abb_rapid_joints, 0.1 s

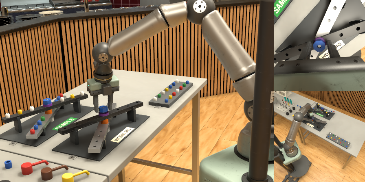R joints -12 32 37 93 -33 58 -109, 507 324 905, 19 -4 -98, -18 -98 0, 44. Torso joints 408. Base. Camera -646 965 1422, 78 -54 -33, -58 -81 -4
MoveAbsJ [-11.7,32.4,36.8,93.0,-33.3,57.6,-109.3], vmax, fine, tool0;
g_MoveTo 43.5;
Set_torso [408.1];
Set_base [0.0,0.0,0.0];

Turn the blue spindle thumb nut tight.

MoveAbsJ [-9.2,35.8,39.1,88.4,-27.8,63.0,-114.6], vmax, fine, tool0;
